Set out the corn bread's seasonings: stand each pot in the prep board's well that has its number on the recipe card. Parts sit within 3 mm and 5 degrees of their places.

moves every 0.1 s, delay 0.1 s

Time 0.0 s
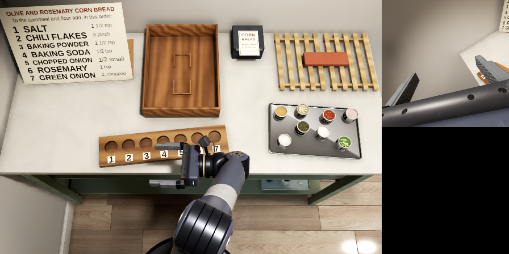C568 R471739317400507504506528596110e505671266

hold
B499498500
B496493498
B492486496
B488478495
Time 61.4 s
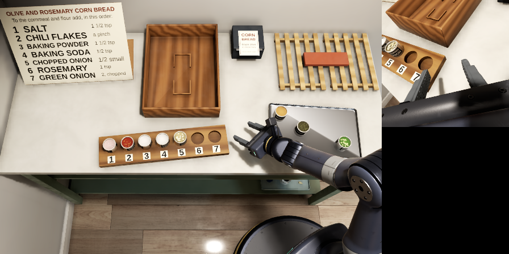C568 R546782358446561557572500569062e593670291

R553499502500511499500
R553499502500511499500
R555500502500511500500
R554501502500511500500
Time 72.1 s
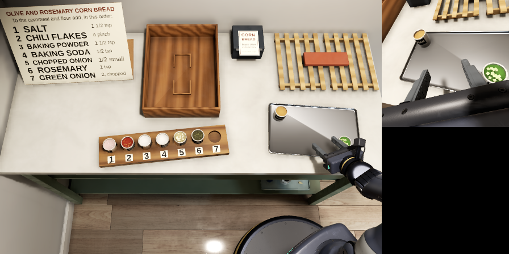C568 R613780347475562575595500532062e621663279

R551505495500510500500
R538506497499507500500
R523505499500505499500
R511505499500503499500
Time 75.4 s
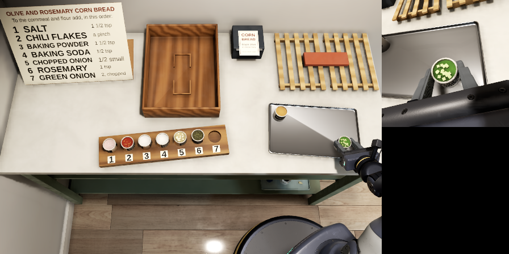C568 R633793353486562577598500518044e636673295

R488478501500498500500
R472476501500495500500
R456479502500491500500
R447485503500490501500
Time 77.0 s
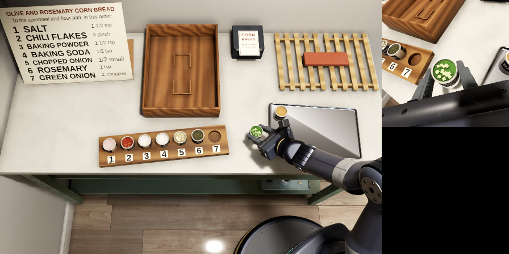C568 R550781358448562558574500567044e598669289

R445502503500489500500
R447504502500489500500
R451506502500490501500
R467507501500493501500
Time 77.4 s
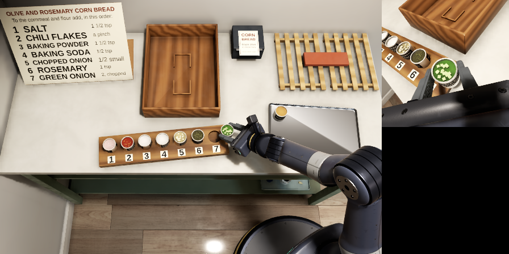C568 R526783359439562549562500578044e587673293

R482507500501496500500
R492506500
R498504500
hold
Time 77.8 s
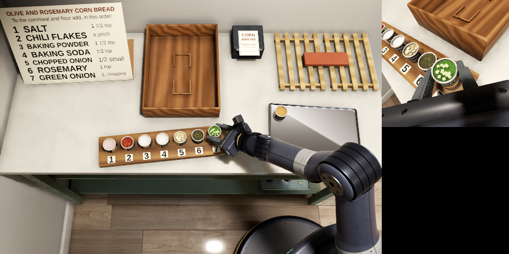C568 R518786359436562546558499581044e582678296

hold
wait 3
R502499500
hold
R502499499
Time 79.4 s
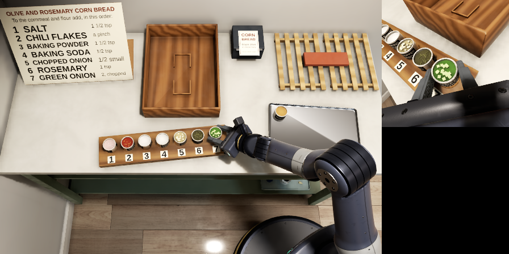C568 R519790359436562546558500581044e580680299

R500503499500500500510
R500501499500500500506
hold
hold
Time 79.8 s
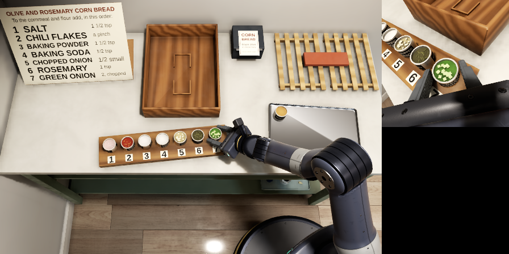C568 R519792359436562546558500581050e580681300

R501498500
R501490500
R502480499
R505472494
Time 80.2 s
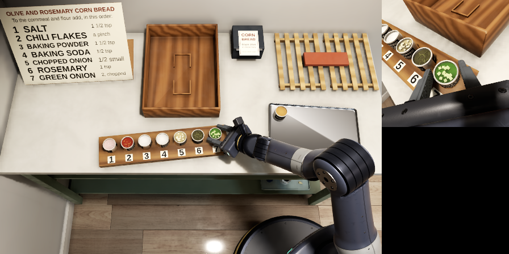C568 R519789360436562546558499581050e580680299

R510467488500500500540
R518469479499500500540
R524472472499500501540
R527475468500500500540
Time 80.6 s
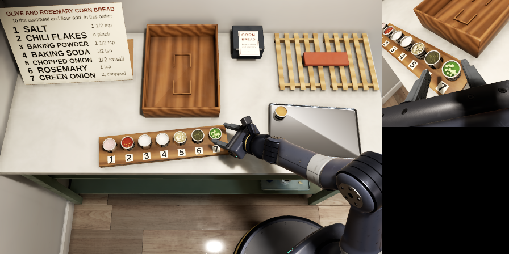C568 R524776353436562546558500581065e587671289

R527476468500500500540
R526478470
R524480472
R517487480
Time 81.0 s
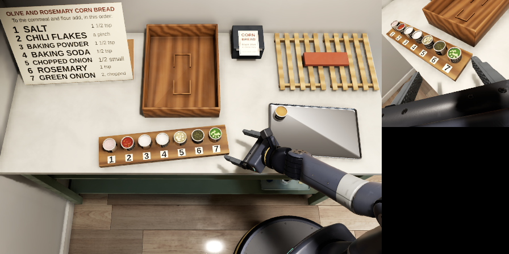C568 R536766340436562546559500581101e599662273

R510492488
R505496495
R503498497
R502499499
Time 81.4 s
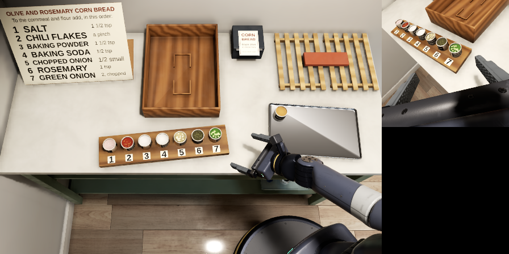C568 R540763335436562546559500581109e605660264

hold
hold
hold
hold
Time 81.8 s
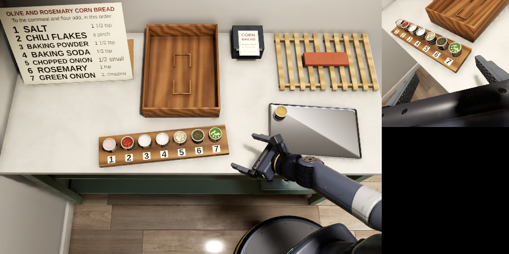C568 R540763335436562546559500581109e605660264

hold
R500500500
hold
R500500500
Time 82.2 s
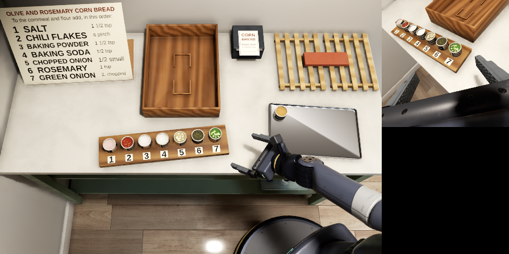C568 R540763335436562546559500581109e605660264

hold
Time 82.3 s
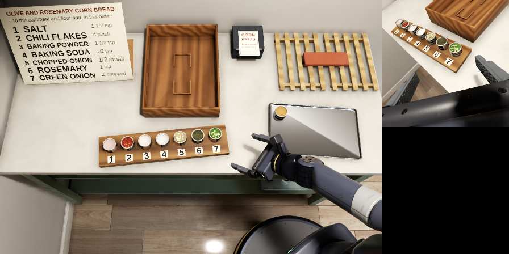C568 R540763335436562546559500581109e605660264

hold
hold
hold
hold
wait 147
done
